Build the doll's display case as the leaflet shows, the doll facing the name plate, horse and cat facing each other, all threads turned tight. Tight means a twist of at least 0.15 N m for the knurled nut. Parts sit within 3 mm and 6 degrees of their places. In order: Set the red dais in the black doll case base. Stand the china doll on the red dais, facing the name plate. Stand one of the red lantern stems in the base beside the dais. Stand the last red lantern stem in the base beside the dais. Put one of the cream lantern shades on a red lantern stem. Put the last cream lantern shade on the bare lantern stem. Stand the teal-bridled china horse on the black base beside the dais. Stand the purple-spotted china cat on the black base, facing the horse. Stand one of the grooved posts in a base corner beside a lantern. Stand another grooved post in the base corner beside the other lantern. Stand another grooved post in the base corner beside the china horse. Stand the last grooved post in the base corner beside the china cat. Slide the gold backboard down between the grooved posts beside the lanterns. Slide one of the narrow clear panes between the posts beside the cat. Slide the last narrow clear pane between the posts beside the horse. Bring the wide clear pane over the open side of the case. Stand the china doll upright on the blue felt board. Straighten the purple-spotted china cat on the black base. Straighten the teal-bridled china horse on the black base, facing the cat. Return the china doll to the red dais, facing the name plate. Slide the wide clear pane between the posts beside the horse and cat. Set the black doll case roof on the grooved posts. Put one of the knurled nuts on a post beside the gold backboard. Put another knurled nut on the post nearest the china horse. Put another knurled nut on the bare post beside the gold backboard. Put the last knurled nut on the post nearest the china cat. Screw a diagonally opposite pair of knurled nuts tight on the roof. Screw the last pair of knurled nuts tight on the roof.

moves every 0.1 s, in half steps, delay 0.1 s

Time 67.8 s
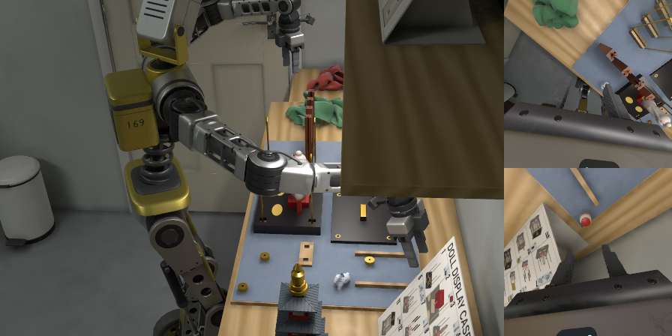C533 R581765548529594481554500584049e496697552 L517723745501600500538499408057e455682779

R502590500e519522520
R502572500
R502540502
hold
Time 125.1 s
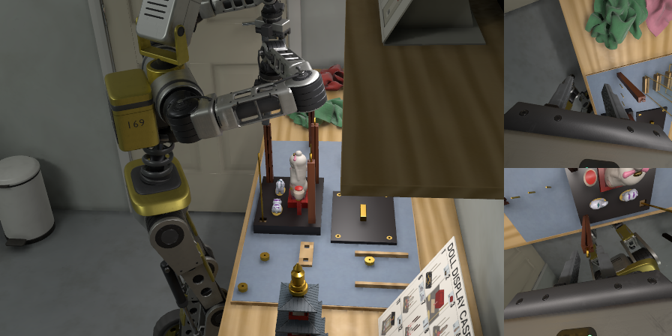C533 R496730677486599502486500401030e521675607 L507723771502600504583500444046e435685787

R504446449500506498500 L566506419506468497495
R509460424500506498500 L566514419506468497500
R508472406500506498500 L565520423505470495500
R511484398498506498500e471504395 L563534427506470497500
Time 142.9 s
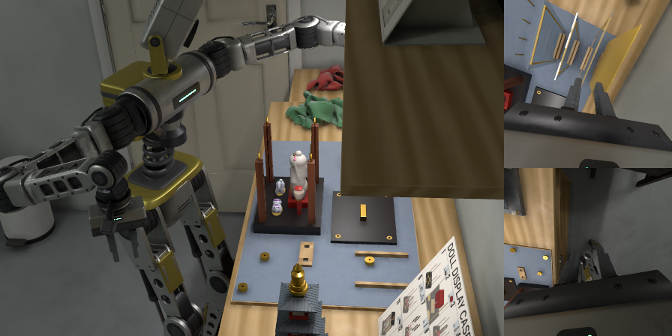C533 R419723519500600500403500475030e357694545 L593736701499598522600501502024e530685724

L544520529506520497500
L524514513504512498500
hold
hold
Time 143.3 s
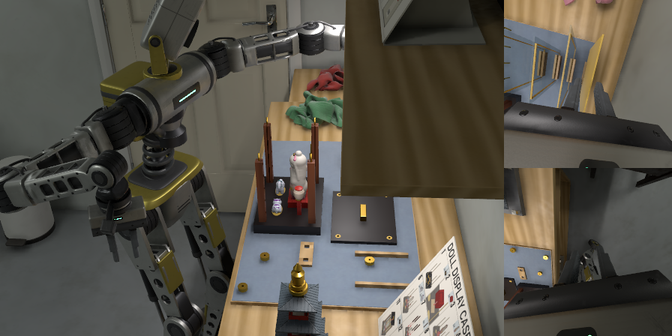C533 R419723519500600500403500475030e357694545 L603740709503597526599501487024e532686717

L500500500
L502504500
L504522498501500504500
L505540495501500508500
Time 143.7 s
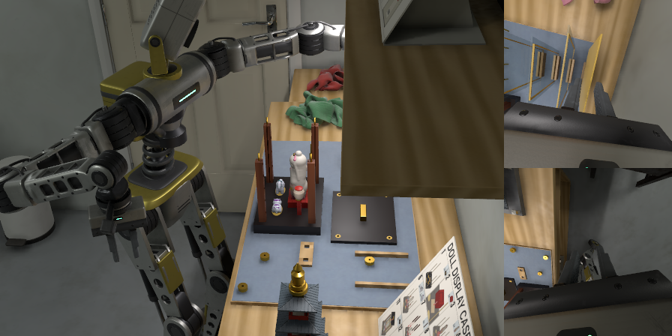C533 R419723519500600500403500475030e357694545 L603740709504597526599500486024e532686717

L506550497
L502548500
L500528502
hold
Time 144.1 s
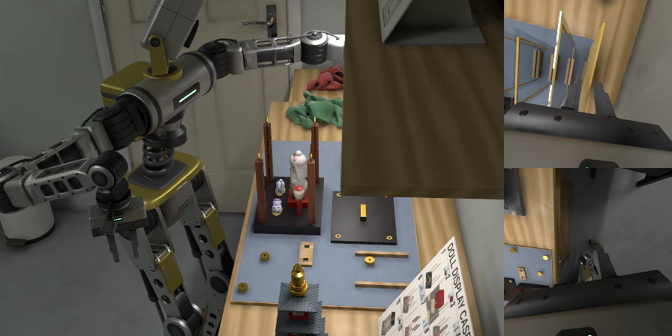C533 R419723519500600500403500475030e357694545 L604750708500596526599504486024e534692711

L500500498
L500500498500500500476
hold
hold
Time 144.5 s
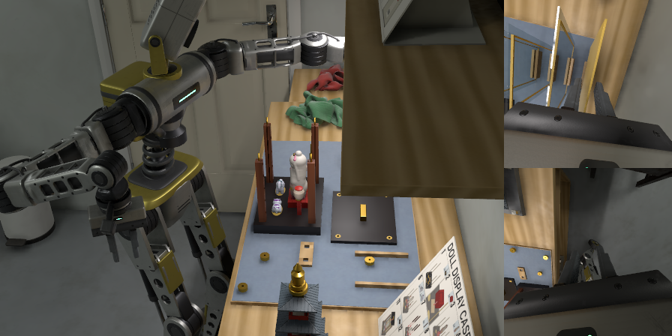C533 R419723519500600500403500475030e357694545 L604751708500596526599503486002e534692711

hold
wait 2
L500468500
L499438496
L498430482500504500500
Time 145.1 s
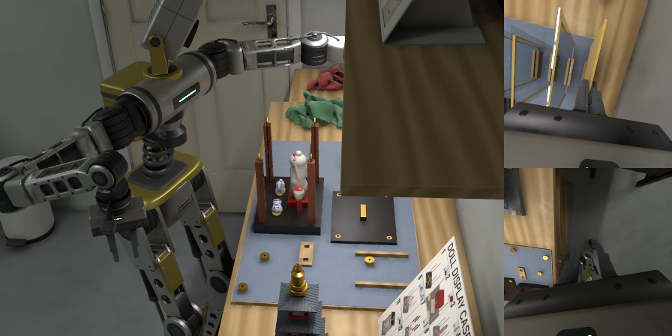C533 R419723519500600500403500475030e357694545 L604749708500596526599504486003e534691711

L497436462500508498500
L492442438500510498500
L482448420500512500500
L473454411500512500500e500470482
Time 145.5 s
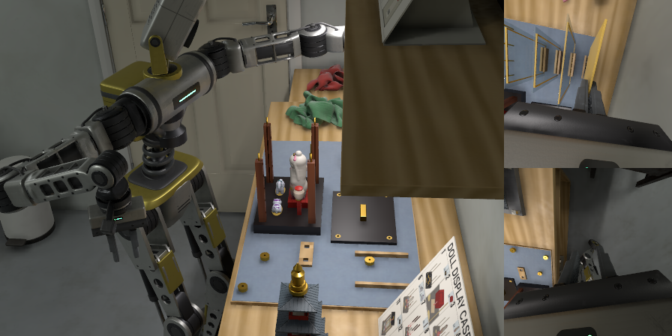C533 R419723519500600500403500475030e357694545 L603734700502597526598503482003e533685710

L466462409500510500500e498472482
L460470410500508500500e498480482
L456474411500508500500e499486480
L453478411500510498500e500488482
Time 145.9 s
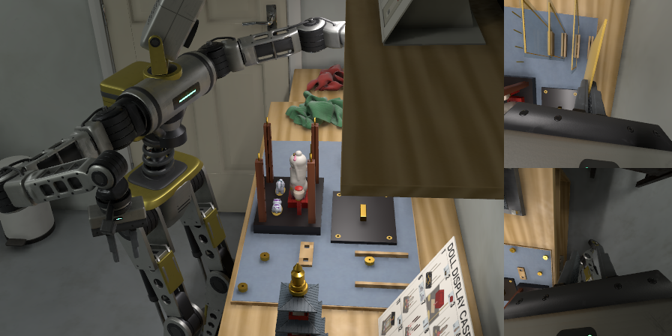C533 R419723519500600500403500475030e357694545 L595726681505596526596502474003e533679706

L449480414500510498500e499486478
L445482414500508500500e498486470
L441484417500508500500e498488470
L439484417498508500500e498490468
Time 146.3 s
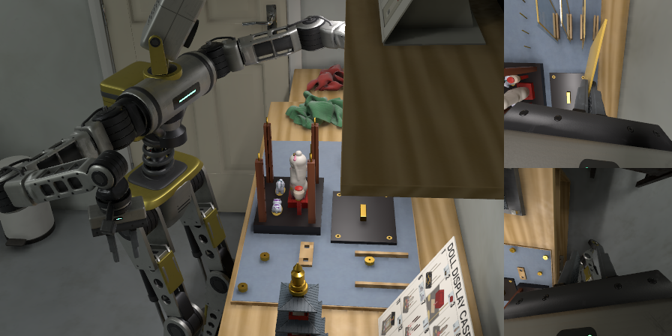C533 R419723519500600500403500475030e357694545 L582721659508596526594501466003e533676699

L439484419498508500500e499490458
L437484419500508500500e494486454
L435482419500508500500e488474453
L434480424500508500500e484472456
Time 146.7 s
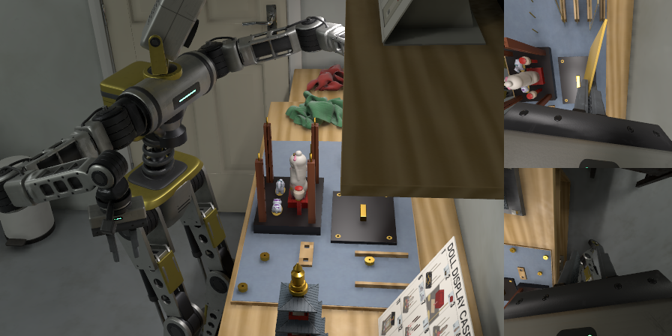C533 R419723519500600500403500475030e357694545 L570718643510596525592501461003e532674693

L432480426500508500500e482470452
L430478428500506500500e478468450
L429474430500506500500e476474451
L425470435498508500500e472470451
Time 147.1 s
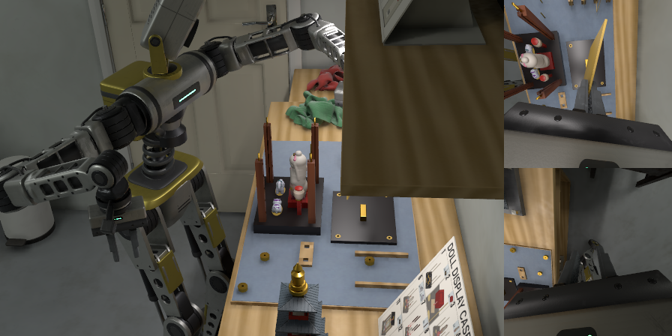C533 R419723519500600500403500475030e357694545 L555713626511596525590501456003e528667681

L424464439498506500500e466462454
L425456447500506498500e464462456
L424450455500506500500e459456463
L423442463498504500500e456454471
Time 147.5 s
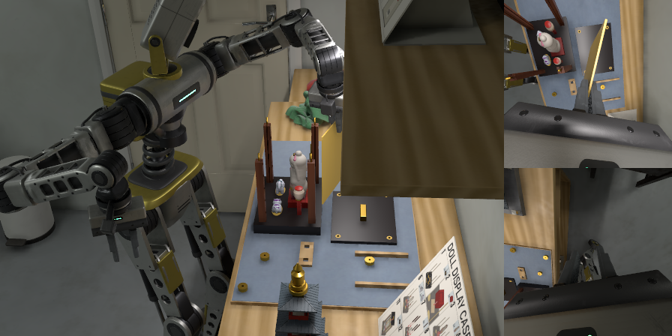C533 R419723519500600500403500475030e357694545 L538706613513596524587500451003e521659671

L424436473498504500500e451448478
L432436484e452450486
L441438495500502500500e455452494
L456450502e466464500
